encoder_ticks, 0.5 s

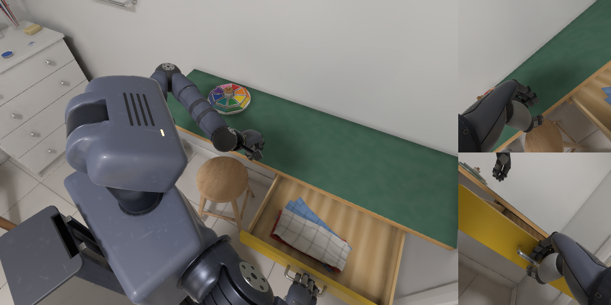R joints 33 81 -124 124 -91 -73 137, 270 -283 759, 62 19 -76, 73 23 64, 16, tips 15 31 124, 21 61 126, 4 62 125, -12 60 122, -27 63 109. L joints 86 36 -100 133 37 -94 110, 452 90 901, 11 -5 -99, -98 -16 -11, 25, tips 15 -27 125, 21 -67 125, 4 -67 125, -13 -67 122, -28 -69 109. Torso joints 649. Base. Camera 39 -277 1643, 38 47 -80, 74 -67 -5
2429,2967,632,3458,1016,1218,3606,16,15,31,124,21,61,126,4,62,125,-12,60,122,-27,63,109,3023,2459,905,3559,2464,984,3296,25,15,-27,125,21,-67,125,4,-67,125,-13,-67,122,-28,-69,109,649,0,0,2048

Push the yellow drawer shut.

2429,2967,631,3458,1016,1218,3607,0,15,37,124,21,50,125,4,53,125,-13,54,122,-27,53,109,3023,2459,905,3559,2464,984,3296,25,15,-27,125,21,-67,126,4,-67,125,-13,-67,122,-28,-68,109,649,0,0,2048
